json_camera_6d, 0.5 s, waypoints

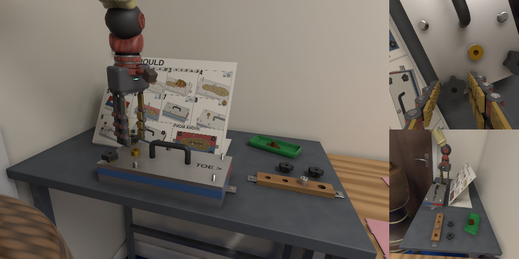R -165 14 632, -3 94 35, -61 26 -75, 44. Camera 320, 3 -94 -35
{"arm": {"position": [-0.165, 0.014, 0.632], "rotation": [0.793, 0.239, -0.561, -0.609, 0.260, -0.749], "gripper": 0.044}}

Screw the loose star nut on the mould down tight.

{"arm": {"position": [-0.165, 0.014, 0.632], "rotation": [0.894, -0.131, 0.429, 0.447, 0.331, -0.831], "gripper": 0.044}}
